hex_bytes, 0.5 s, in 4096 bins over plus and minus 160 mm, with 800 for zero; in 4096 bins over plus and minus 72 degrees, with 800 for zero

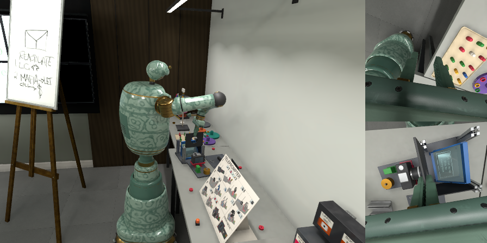R 121 682 1590, -24 97 -9, -34 0 94, 3. L -128 723 1994, -1 100 0, 94 1 34, 32. Base. Camera 919, 1 35 94, 100 -4 0

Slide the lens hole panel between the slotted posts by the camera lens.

77B8099FA800800800FF0800800800800800800B5B800800800
